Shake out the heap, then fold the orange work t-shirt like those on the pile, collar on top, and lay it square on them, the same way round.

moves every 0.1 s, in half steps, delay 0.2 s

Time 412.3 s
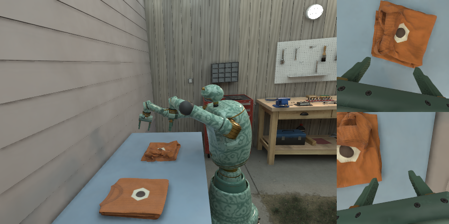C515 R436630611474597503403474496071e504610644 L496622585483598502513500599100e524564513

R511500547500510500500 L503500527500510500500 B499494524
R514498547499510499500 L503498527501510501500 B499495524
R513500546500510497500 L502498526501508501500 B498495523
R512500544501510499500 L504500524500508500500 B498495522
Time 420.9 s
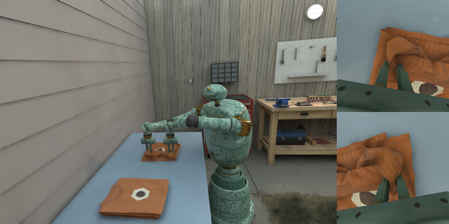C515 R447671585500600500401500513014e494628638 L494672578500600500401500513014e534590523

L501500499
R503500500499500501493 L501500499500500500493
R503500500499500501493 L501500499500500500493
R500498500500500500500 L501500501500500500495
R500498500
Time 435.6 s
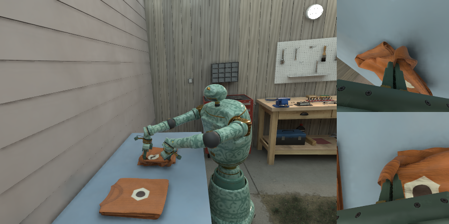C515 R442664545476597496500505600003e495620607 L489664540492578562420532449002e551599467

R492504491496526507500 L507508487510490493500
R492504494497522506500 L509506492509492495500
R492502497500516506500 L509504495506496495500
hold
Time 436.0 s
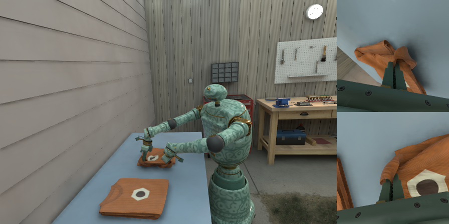C515 R442665541473596498523508597003e497620602 L488665536486572568428540444002e555603462

hold
hold
hold
hold
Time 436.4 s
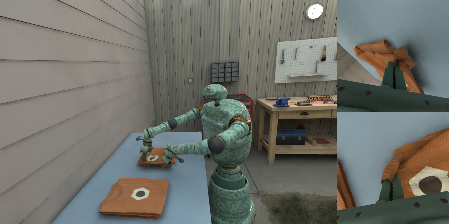C515 R442666541472596499527508596003e497620601 L488665536486570570429542443002e555604462

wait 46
R496500504
R498500504498504504500
R503502506
R505504506
R505504506501502504500
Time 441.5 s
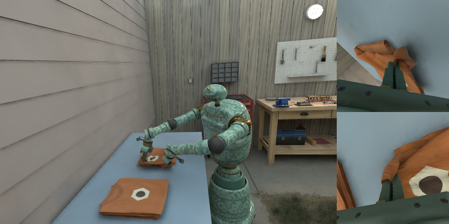C515 R442666541471596499528510595003e497620602 L488665536486570570429542443002e555604462

R504504504
R506502503
R504502504
R501502504501502501500
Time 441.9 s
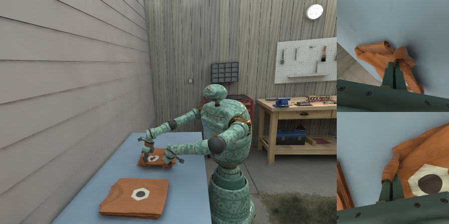C515 R444667541470595499529510595003e496622604 L489665536486570570429542443002e555604462

hold
hold
L506500500500500500500
hold
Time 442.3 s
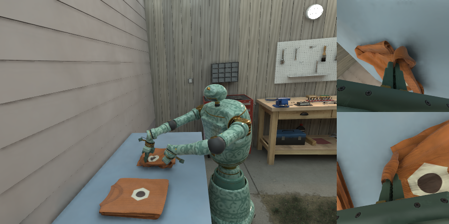C515 R445667541470595500529509595003e496622604 L489666536487570570429543443002e555604462

R501498501500500500500
hold
R499500501
hold
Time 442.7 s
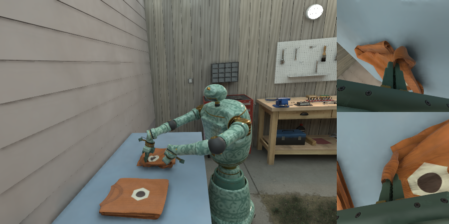C515 R445667541471596499529509595003e496622604 L489666536486570570429542443002e556604461

R499500501501500501510
R499498501501500501506
hold
hold
R500500503499500501509
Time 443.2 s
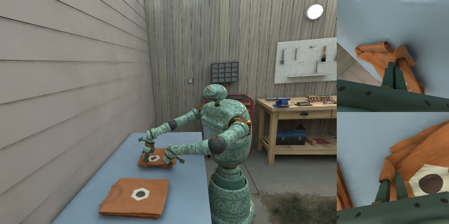C515 R445667541471596500529509595009e496622604 L489666536486570570429542443002e556604461

hold
hold
R500498500
hold
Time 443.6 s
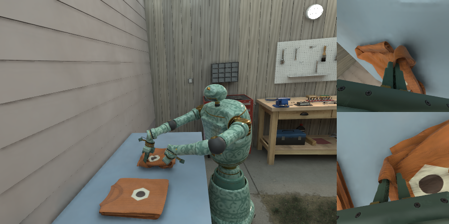C515 R445667541470596499529510595018e496622605 L489666536486570570429542443002e556604461

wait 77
R500494500501502501500
R500490500
R503488500
R504488502
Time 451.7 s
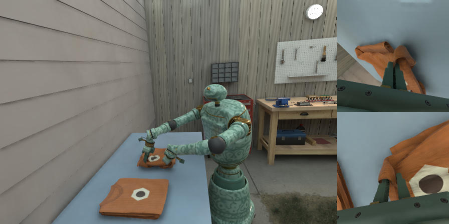C515 R445666541470595500529509595018e496622604 L489666536486570570429542443002e556604461

hold
R500496500
hold
hold
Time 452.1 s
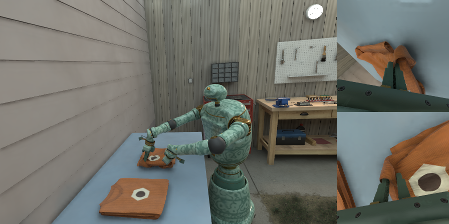C515 R445665541470595500529509595018e496621605 L489666536486570570429542443002e556604461

hold
R501498501500500500491
R501498501500500500491
R500498500501500501495
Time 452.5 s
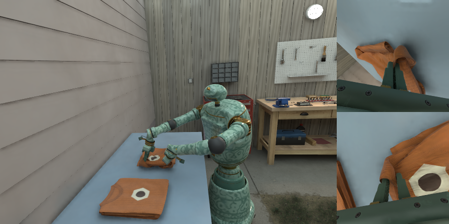C515 R445665541470595500529509595016e496621604 L489666536486570570429542443002e556604461

hold
R500498500499500501500
hold
hold
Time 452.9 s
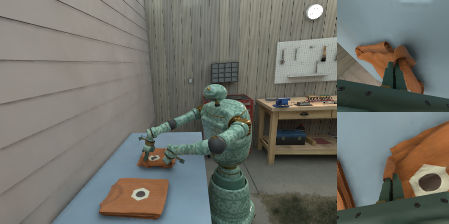C515 R445665541470595501529509595004e496621604 L489666536486570570429542443002e556604461

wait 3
R501496501 L501496501
R500492500 L503492500
R501488499500500500500 L503488500499500499500
R501484499 L501488499
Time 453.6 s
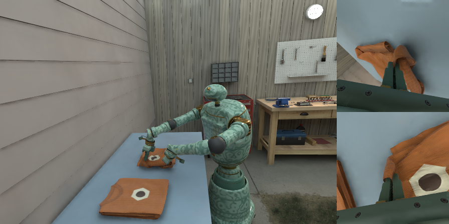C515 R445664541470595500529509595004e496621605 L489665536486570570429542443002e556604461

R501480499 L501486499
R501480499 L501482499
R501480499501498499500 L503482500
R501482499 L503486500
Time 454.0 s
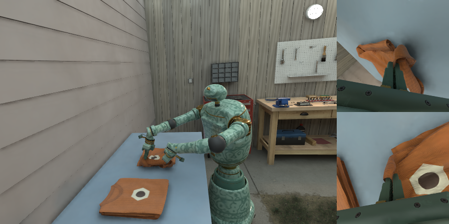C515 R445661541470595500529509595004e496620604 L489663536487571569430542443002e556602461

R500486497500500500500 L501490499
R499490499 L501492499
hold
hold
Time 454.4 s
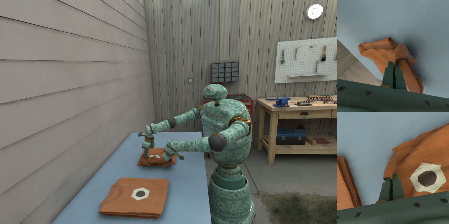C515 R445657540471596500529509595004e496617603 L489660535487571569430542443002e556600461

L501498501
hold
R501498501
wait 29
R503500497 L501500499
R503502494 L500500494
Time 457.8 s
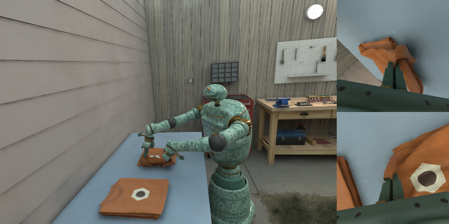C515 R446657541471596500529509595004e496617603 L489660535487571569430542443002e556600461

R505504490 L499502490
R506504486 L497504489
R508504482 L496504487
R509506480 L495504486
